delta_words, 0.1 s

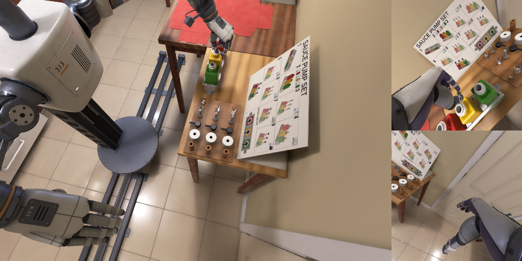R -229 432 14, 0 100 0, 97 0 -23, 96, tips 15 -12 123, 21 106 124, 4 106 125, -13 107 122, -28 104 102. L 81 614 617, 1 100 0, -88 1 47, 2, tips 15 -34 124, 16 -58 125, 7 -44 71, -10 -41 63, -22 -40 57. Base. Camera 1626, -3 92 40, 100 3 0

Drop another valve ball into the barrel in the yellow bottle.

R right 0 tipaway 0t500500500 L left 11 up 1 away 32 tipleft 1 close 2t500498499i500502499m500500501r500500500l500500500
